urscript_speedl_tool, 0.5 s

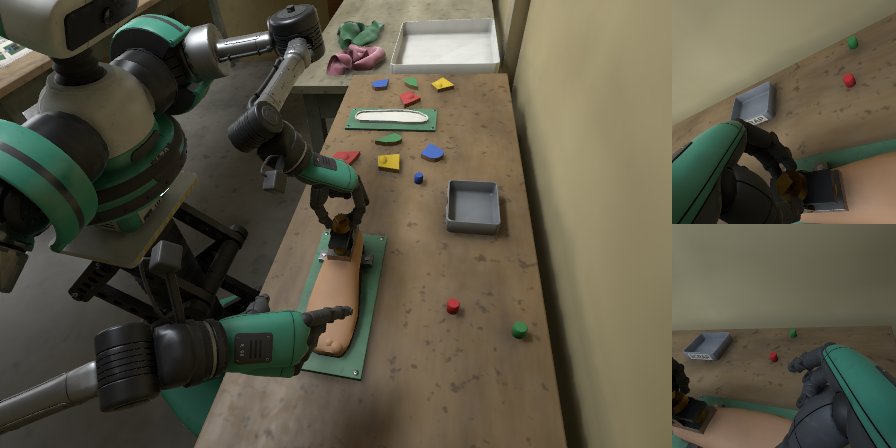R -93 441 296, 18 64 74, 97 0 -24, 72, tips 15 -12 123, 15 106 124, 6 43 75, -10 40 67, -21 39 59. L -45 478 492, -2 100 -1, -99 -2 -16, 23, tips 15 -27 124, 25 -65 125, 6 -64 125, -9 -41 57, -21 -41 52. Base. Camera 595, -8 70 71, 99 11 0

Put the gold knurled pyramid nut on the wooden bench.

speedl(in_tool([0.000, 0.000, 0.000, 0.00, 0.00, 0.00]), a=5) # right
rq_move(65) # right
set_thumb([0.000, 0.000, 0.000]) # right
set_index([0.000, 0.000, 0.000]) # right
set_middle([0.000, 0.000, 0.000]) # right
set_ring([0.000, 0.000, 0.000]) # right
set_little([0.000, 0.000, 0.000]) # right
speedl(in_tool([0.002, 0.006, -0.008, -0.01, -0.01, -1.09]), a=5) # left
rq_move(234) # left
set_thumb([0.000, 0.000, 0.000]) # left
set_index([0.000, 0.000, 0.000]) # left
set_middle([0.000, 0.000, 0.000]) # left
set_ring([-0.001, -0.002, -0.001]) # left
set_little([0.000, 0.000, 0.000]) # left
set_base([0.000, 0.000, 0.000])
